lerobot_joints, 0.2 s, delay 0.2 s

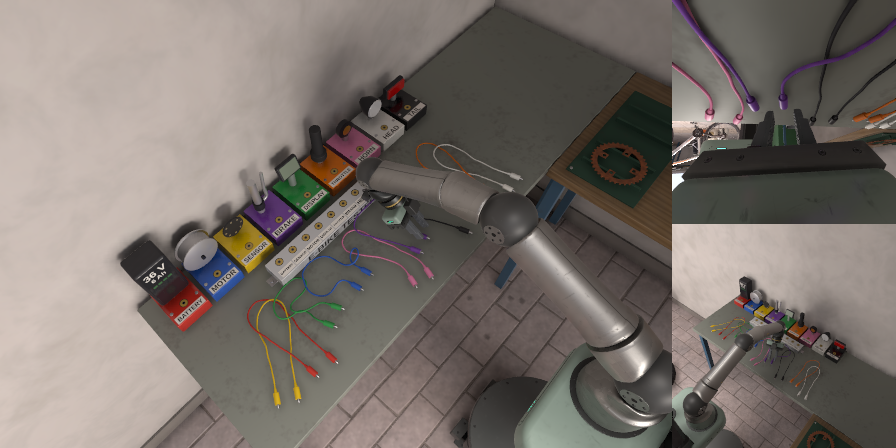R joints 3 61 4 60 -15 96 -15, 590 -56 40, -58 -20 -79, 32 -95 0, 28. Torso joints 513. Camera 277 479 1117, 39 -32 -86, -72 -69 -7
{"j1.pos": 3.1, "j2.pos": 61.0, "j3.pos": 4.4, "j4.pos": 59.5, "j5.pos": -15.3, "j6.pos": 96.3, "j7.pos": -15.2, "grip.pos": 25, "t1.pos": 513.0}

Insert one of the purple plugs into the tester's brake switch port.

{"j1.pos": 3.4, "j2.pos": 63.1, "j3.pos": 4.2, "j4.pos": 58.9, "j5.pos": -14.4, "j6.pos": 95.1, "j7.pos": -13.7, "grip.pos": 25, "t1.pos": 513.1}
